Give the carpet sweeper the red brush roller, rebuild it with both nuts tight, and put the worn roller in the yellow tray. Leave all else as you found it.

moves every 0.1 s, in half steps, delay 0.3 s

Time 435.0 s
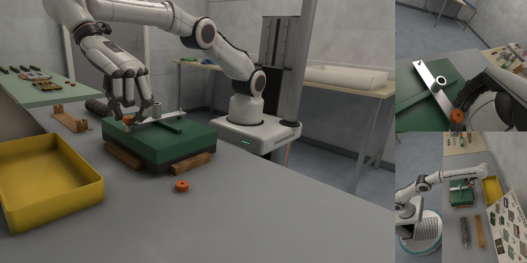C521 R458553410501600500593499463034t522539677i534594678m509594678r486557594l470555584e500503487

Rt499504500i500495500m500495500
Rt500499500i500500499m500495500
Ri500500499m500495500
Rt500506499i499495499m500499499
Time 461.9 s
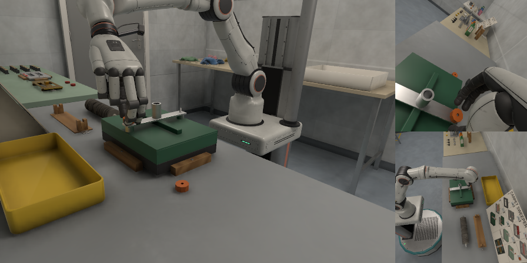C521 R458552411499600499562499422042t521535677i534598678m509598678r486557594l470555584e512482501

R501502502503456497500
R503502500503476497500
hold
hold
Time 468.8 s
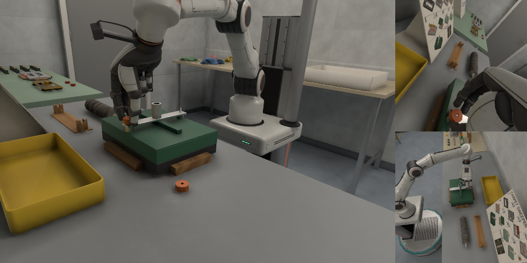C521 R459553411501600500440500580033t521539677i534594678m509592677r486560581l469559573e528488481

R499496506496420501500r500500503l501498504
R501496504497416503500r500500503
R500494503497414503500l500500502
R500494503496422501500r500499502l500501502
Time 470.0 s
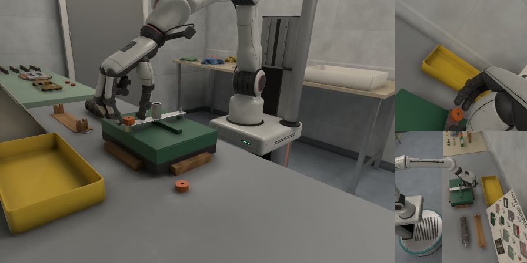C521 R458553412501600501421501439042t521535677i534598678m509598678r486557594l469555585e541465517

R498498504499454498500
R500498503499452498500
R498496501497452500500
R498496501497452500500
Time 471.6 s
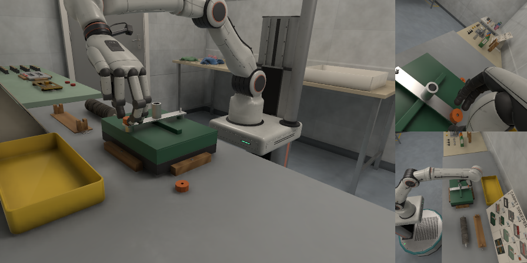C521 R457553411500600499576499435042t521535677i534598678m509598678r486557594l469555585e508488497

hold
hold
hold
Rt500503500i500498500m500498500
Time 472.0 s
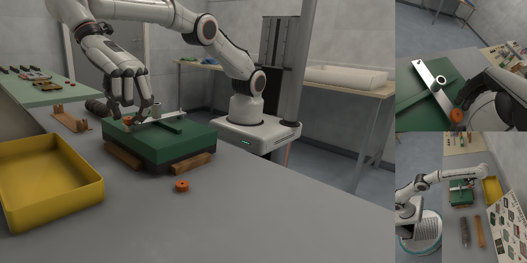C521 R457553411501600499593499463042t521535677i534598678m509598678r486557594l469555585e500502488

Rt500506500i500495500m500496500
Rt500506500m500496500
Rt500505500i500495500m500496500
Rt500505500i500495500m500496500
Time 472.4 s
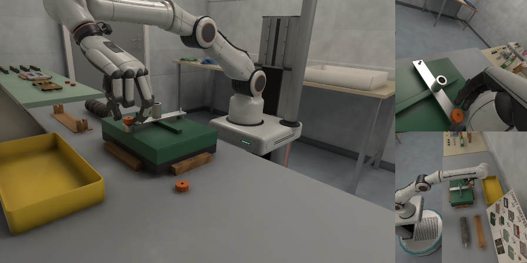C521 R458553411501600500593499463041t522535677i534598678m509598678r486557594l469555585e500502487

Rt500505500i500495500m500496500
R501498502t500505500i500495500m500496500
Rt500500499i500495500m500496500
Ri499500499m500496500
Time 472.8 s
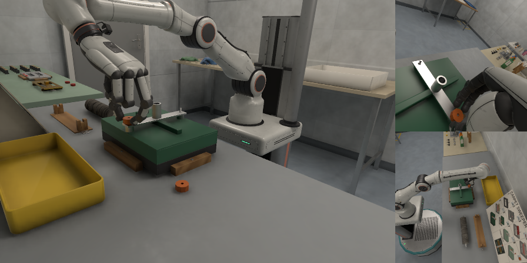C521 R458553411501600500593499463028t522543677i534591678m509592678r486557594l469555585e500503487

Ri499501499m500496500
Rm500495500
Rt500503500i500497500m500500499
Rt500507499i500495500m500498499r500501496l501501497
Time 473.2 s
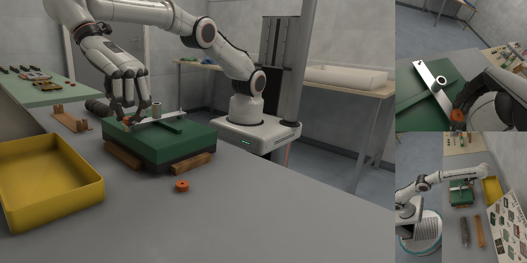C521 R458553411501600500593499462023t522543677i534588678m509587678r486557594l469555585e500503487

Rt500506499i500497500m500499499r500500496l501501496
Rt500506498i499497499m500497499r500500496
R500498503500518500500t501507498i499496498r500500496l501501496
R500498503500540500500r500500496
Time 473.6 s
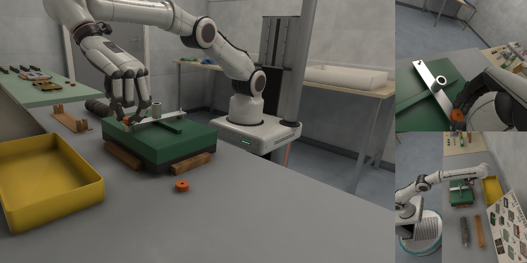C521 R458553411501600500593499463022t522544677i534588678m509586678r486557591l470556583e500503487

R503496503498552501500t501507498i499495499m499496498r500501496l501501497
R503496503498554501500t501509498r500501496l500501497
R501496504497562503500t502510498i499494499m500495498r500501496l500501497
R501496504497572503500t503511497r499501496l500501497
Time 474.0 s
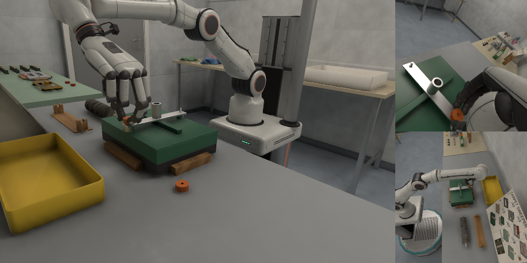C521 R458553411502600501584499445021t521545676i534588678m509586678r486557586l470557578e503497491

R501496504497578503500l500501497
R501498504497578503500r499502498
R502498506497580503500i499494498r500502498
R504496505497574503500
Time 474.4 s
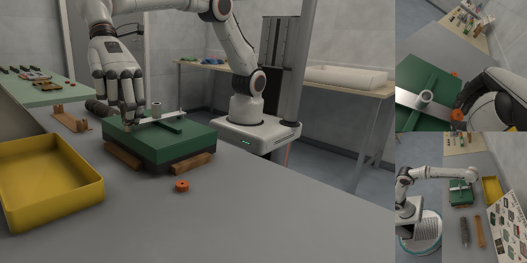C521 R458553411502600502547500412020t521545676i533588678m509586677r486558582l469559574e513481502

R504498505498564504500
R504498505498558504500
R504498505500556503500
R504498505500552503500
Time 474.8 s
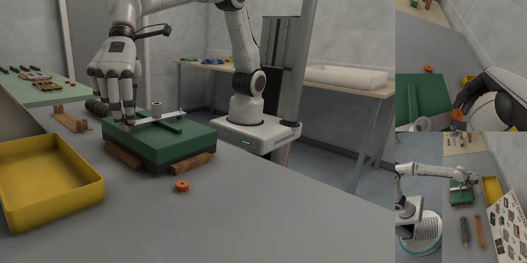C521 R458553411503600500493500400020t521545676i534588678m509586677r486560580l469559572e527470512

R503498503500548503500
R503498503501544502500
R503498503503546503500
R505498503503548503500
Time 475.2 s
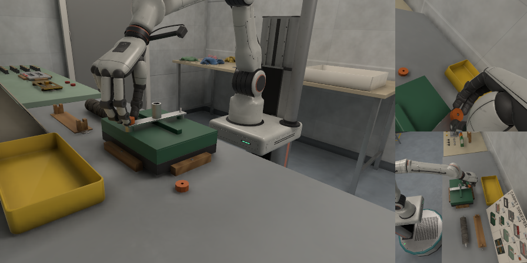C521 R458553411502600499453500412020t522546676i534588678m509586677r486560580l469559572e536466517

R504498502501548502500
R504498502501548502500
R504498502501550502500
R503498503503554500500
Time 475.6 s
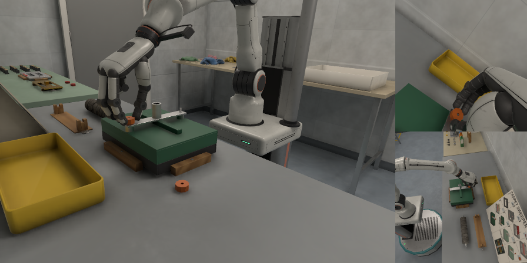C521 R458553411501600499425501433020t522546676i534588678m509586677r486560580l469559572e540465518

R503498503503566500500
R504498502503580500500
R504498502503588500500
R503498500503588500500t501509498i499492498m499495498r499501499
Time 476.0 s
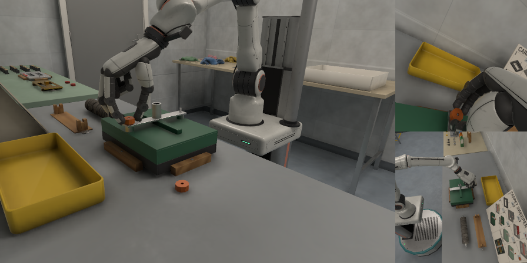C521 R458553412501600499405501468020t522546676i534588678m509586677r486560580l469559572e541466515

R503498500503584500500
R503498500504580499500
R503498500503576497500
R501498502503568497500
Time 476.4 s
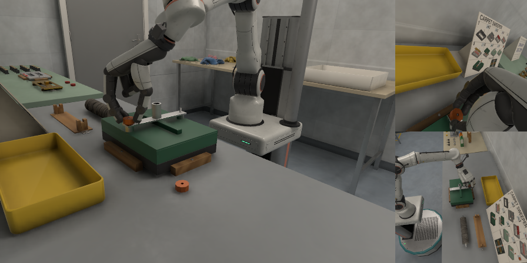C521 R458553411500600498405501532020t522545676i534588678m509585677r486561579l469559572e538471501

R501498502503558497500
R501498502502548499500
R501498502502546499500
R501498502500544497500
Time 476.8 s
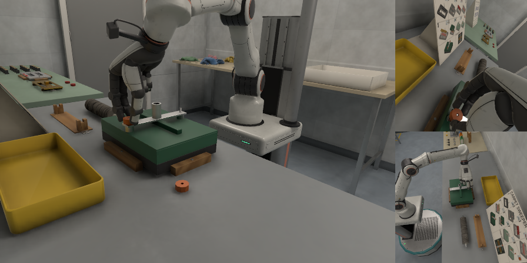C521 R459553411500600499436500577020t522545676i534588678m509585677r485561579l469559572e530483485

R501500502499526498500t500510497m500497499
hold
hold
R501498502502498499500t501506499i499495499m500498500
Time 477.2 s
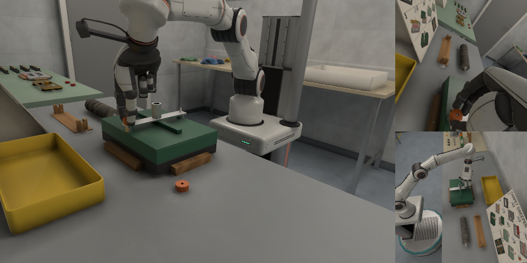C521 R459553411500600499464501593020t522545676i534588678m508585677r485561579l469559572e523496475

R501498502502494499500t500502500i500498500m500499500
R503498503499492498500t500499500i500501500m500501500
R503498503499490498500t500499500
R500498503500474500500t500498500i500502500m500502500
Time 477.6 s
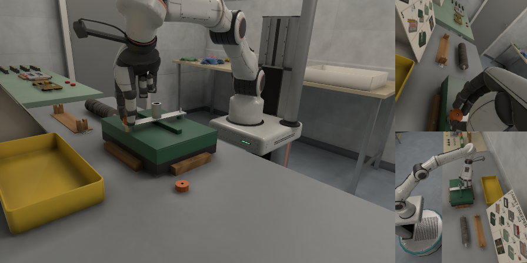C521 R459553411500600500463500593021t522545676i534588678m509585678r485561579l469559572e523498474

R498496504498456501500t500498500i500502500m500503500
R501494504498446501500t500494500i500506500m500507500r500499502l500499502
R503494503498444501500t500492500i499508499m500510500
R501494504498438501500t500494500r500498508l501497507
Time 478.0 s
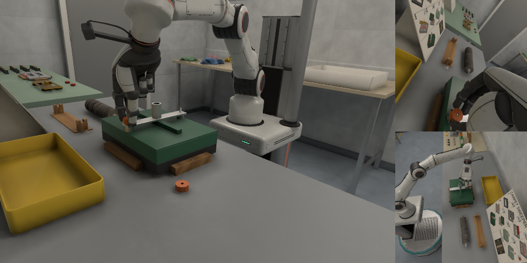C521 R459554411501600500450500587024t521543676i534590679m509587677r485561579l469559572e525494476

R499494506497428503500r500498506l501499504
R499494506497422503500r500499504l501498507
R501494504496418501500r500500503l501499506
R498494504497416500500m500501500r500500503
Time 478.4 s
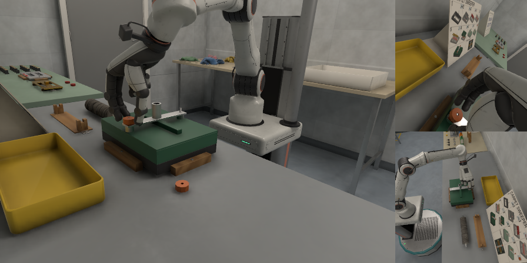C521 R459553411501600501417500555041t521535676i534598678m509597677r486558585l469557577e532480488

R498494504497418503500r500500503
R498494504496428501500r500500503
R499494506496434501500r500500503
R499496506496438501500
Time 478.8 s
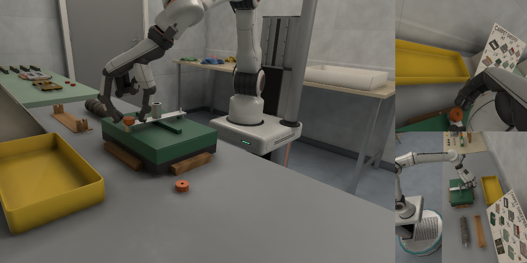C521 R458553411501600501401501488042t521535676i533599678m509598678r486558590l469556584e540468508

R498496504496442501500r500499502
R497496503496450501500
R498496504497454500500
R498496504497454500500
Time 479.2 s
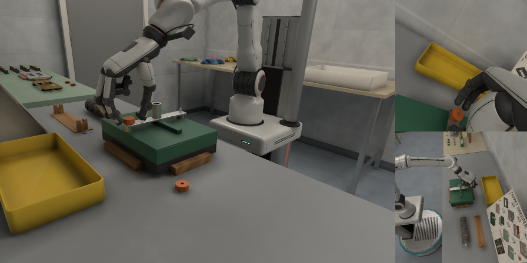C521 R458553412501600501415501448042t521535676i533599678m509598678r486558593l470556584e541465515

R497496503497454500500
R497496503497454500500
R497496503499454498500
R497498503499452498500
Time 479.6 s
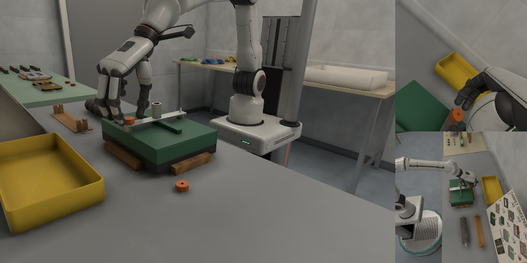C521 R458553412500600501439501420042t521535676i533599678m509598678r486557594l470556584e540465518

R498498501497452497500
R498496501497450497500
R498498501499442498500
R498498501499434498500
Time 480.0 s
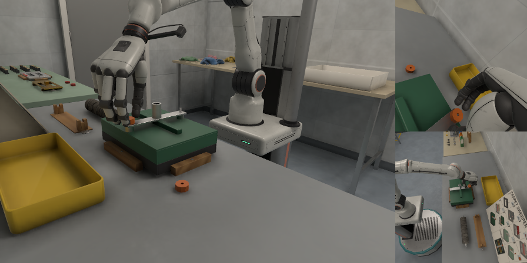C521 R458553411500600500476500403042t521535676i533599678m509598678r486557594l470556584e533467515

R498498501499428498500
R498498501500426497500
R498500501500424497500
R498502501500422497500
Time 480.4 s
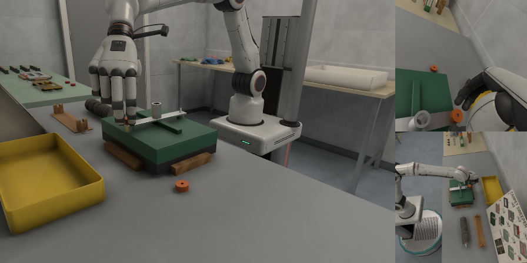C521 R458552411499600499525500403042t521535676i533599678m509598678r486557594l470556584e523473509

R500502500502432496500
R503500500503444497500
R501500502503450497500
R501500502503452497500
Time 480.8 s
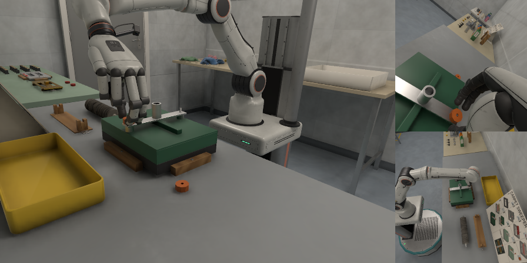C521 R457553411500600498572499431042t521535676i533599678m509598678r486557594l470556584e509486498

R501502502503458497500
R503502500503478497500
hold
hold
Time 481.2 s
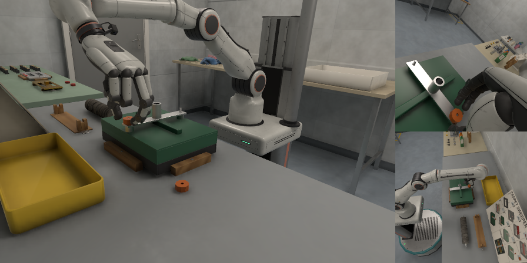C521 R458553411500600498592499461042t521535676i533599678m509598678r486557594l470556584e501500489

R501498504
Rt500504500i500497500m500496500
hold
Rt500504500i500497500m500496500
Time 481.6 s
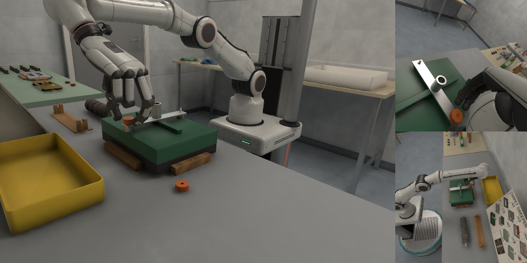C521 R458553410501600499593499463042t521535676i533599678m509598678r486557594l470556584e500502487

Rt500503500i500497500m500496500
R501498502t500503500i500497500m500496500
Rt500503500i500497500m500496500
Rt500503500i500497500m500496500
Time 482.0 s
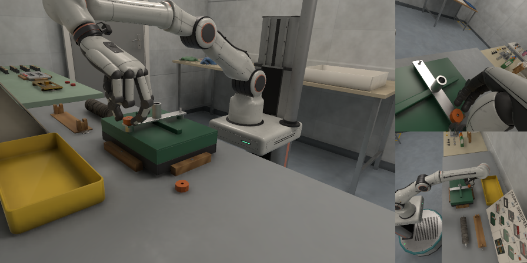C521 R458553411501600500593499463034t521539676i533595678m509594678r486557594l470556584e500503487

Rt500503500i500497500m500496500
Rt500504500i500497500m500496500
Rt500499500i500497500m500496500
Ri500497500m500496500
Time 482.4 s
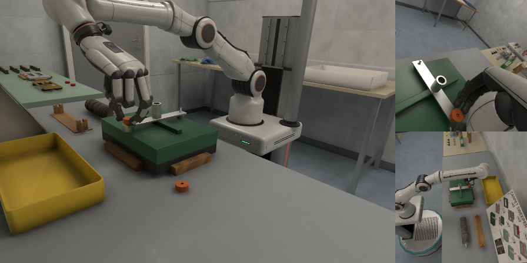C521 R458553411501600500593499463026t522543676i533591678m509589678r486557594l470556584e500503487

Ri500496500m500501500
Rt500504499i500501500m500499499r500500499
Rt500507499i500500499m500498499r500501496l501500497
R500498503500508500500r500500496
R501498504500528500500i499498499r500500496l501501496
R501498504500546500500t501505499i499497500m500497499r500500496l501501496
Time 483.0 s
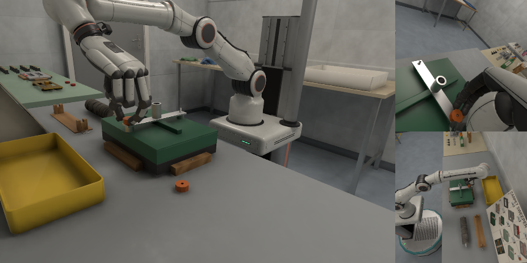C521 R458553410501600500593499463023t522542676i534588678m509586678r486557594l470556584e500503487

R501498504498552501500t502506498m500496498r500500496
R501498504498556501500t502508498i500496499m500495498r500501496l500501497
R501498504498566501500t502509498m500495498r500501496l500501497
R501496504497576503500t502510498i499496499m500494498r500501496l500501497
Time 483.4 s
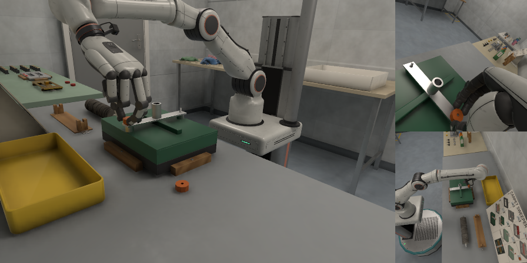C521 R458553411502600501584499446021t520544676i533588677m509586678r486557588l470557579e503495492

R502496506497578503500t502511498r500501496l500501497
R502498506497580503500i499495499l500501497
R504498505497578503500t502510497r499502498l500501498
R504498505498570504500
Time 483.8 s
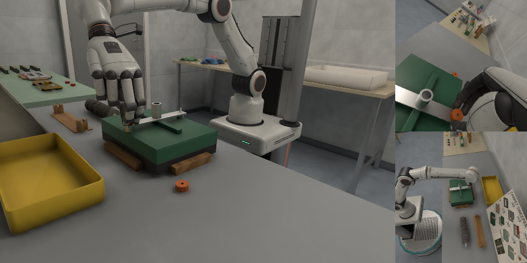C521 R457553411502600501549500413020t521545676i534588677m509585677r486558583l470558575e514480503

R504498505498560504500
R504498505500554503500r500502499
R504498505500552503500
R504498505500550503500
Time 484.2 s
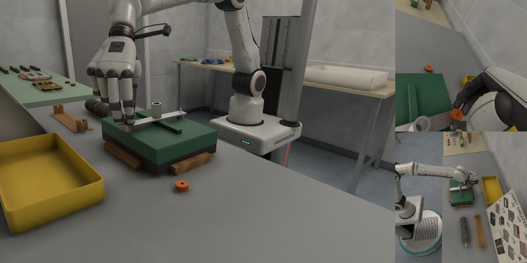C521 R458553411502600500488501401020t521546676i533588678m509586678r486560580l469559572e531468514

R504498505500548503500
R503498503501546502500
R504500502501546502500
R504498502501548502500
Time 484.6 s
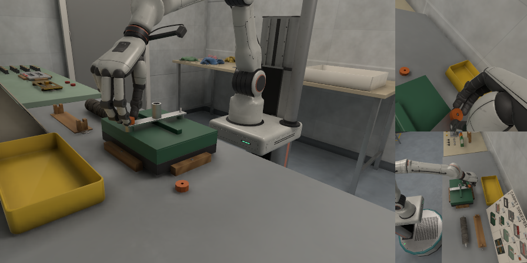C521 R458553412502600499450500413020t522546676i534589678m509586678r486561580l469559572e538465518

R504498502501548502500
R504500502503548500500
R503498503503550500500
R503498503504558502500
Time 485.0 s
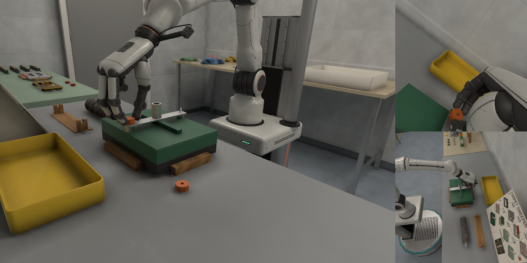C521 R458553412502600499426501433020t522546676i534589678m509586678r486561580l469559572e541465518

R504500502504572502500
R504500502501584502500
R503498500503588500500
R501498502504588499500
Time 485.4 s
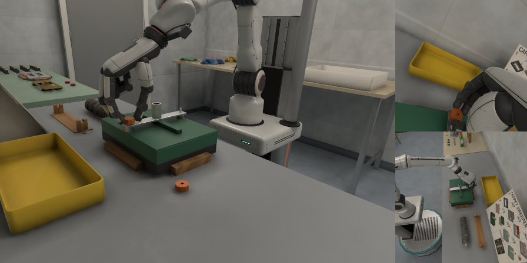C521 R458553412502600499406501467020t522546676i534589678m509586678r486561580l469559572e541466514

R503498500503586500500
R502498499503580500500
R500498500503576497500t506510498i499495498
R500498500503566497500
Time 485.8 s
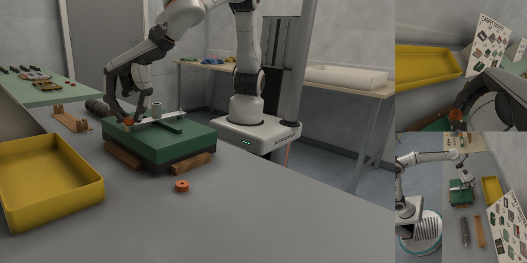C521 R458553412500600498405501531020t519545676i534588678m509585678r486561580l469559572e537472499

R500500500502554499500
R501500502502548499500
R500500503500548497500
R498502501500536497500t506510498i499494499m499494498
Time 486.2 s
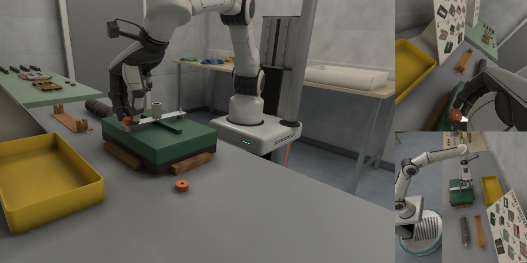C521 R459553411499600499436500577019t520545676i534588678m509584677r486561580l469559572e529485483

hold
hold
hold
hold
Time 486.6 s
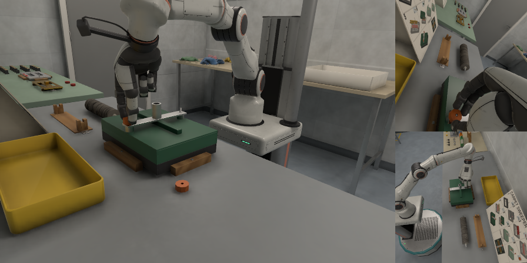C521 R459553411500600499464501593018t519546676i534587677m509584677r486561580l469559572e523497474

Rt504505499i499498499m500498499
R498504501500502500500t500499500i500501500m500501500
hold
Rt501498500i500502500m500502500
Rt501498500i500502500m500502500
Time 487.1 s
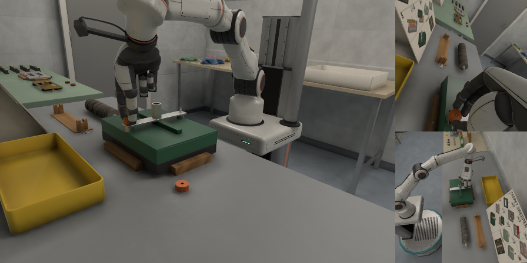C521 R459553411500600499465501594018t519546676i534587678m508583677r486561580l469559572e523498474

Rt501497500i500503500m500503500
Rt502491500i500508500m500512500r500500504l500499502
Rt502493500i500506500m501512500r500499506l501497508
Rm501507500r500495507l501498505
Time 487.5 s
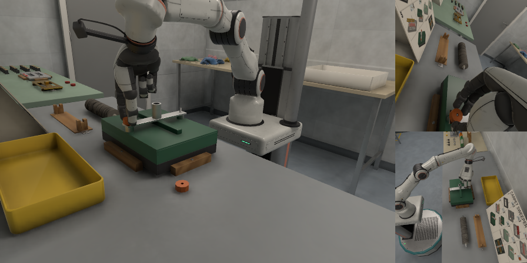C521 R459554411500600500465500594023t518543676i534590678m508586677r486561580l469559572e522498473

R503496503t501499500r500497507l502497505
R503488503500484500500r500501505l501498504
R501474504500460500500r500501505
R507460499500446500500l500500502
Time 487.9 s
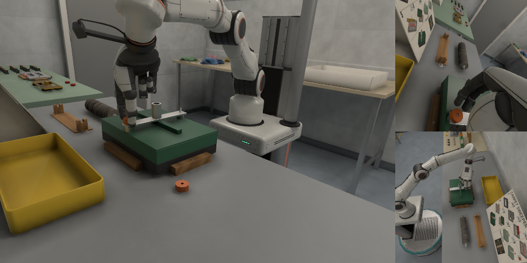C521 R459554411500600500466500594040t520536676i534596678m509598677r486557587l469557578e522498473

R518456488498438501500l500500502
R528460474498434501500r500499501l500501502
R537470467498434501500r500499501
R542484460498434501500
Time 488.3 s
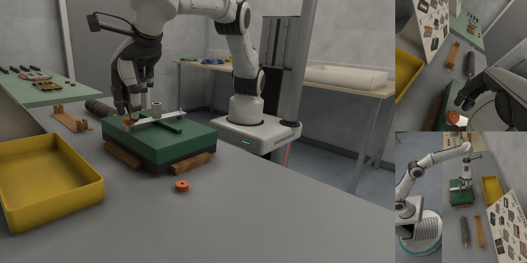C521 R459549411501600500444500583040t521535676i534597678m509598677r486558592l470555582e527489479

R545498457497434500500
R544508459496434501500
R544514459496432501500
R545516457497432500500
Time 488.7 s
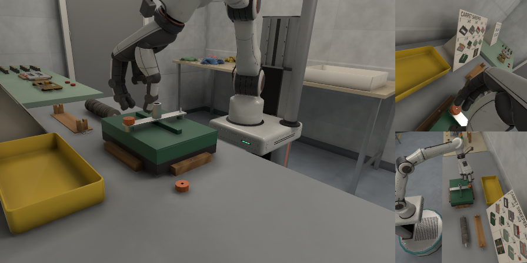C521 R466543404501600501411500545040t521535676i534597678m509598677r486557594l469555584e536478489

R545516457497434500500
R544516459494434499500
R544518459494432499500
R544522459496434498500
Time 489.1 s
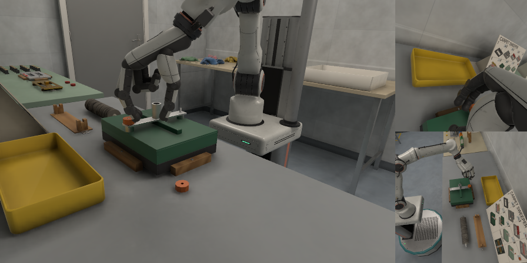C521 R476547394501600501400501496040t521535676i534597678m509597677r486557594l469555584e542472497

R544530459496434498500
R542542460494434499500
R539554463494438499500
R534562466496446498500
